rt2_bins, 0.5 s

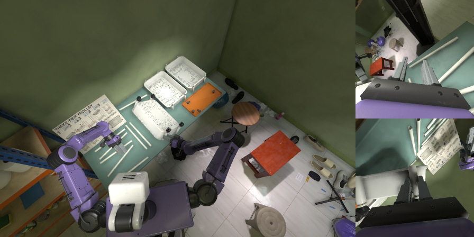R 479 -106 152, 64 69 -32, -44 68 58, 21. L 416 201 187, -67 -40 -62, 7 80 -59, 38. Base. Camera 75 -141 1259, 43 -6 -90, -19 -98 -2

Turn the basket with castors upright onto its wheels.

0 132 122 143 155 145 131 254 174 99 138 83 115 182 152 128 128 128
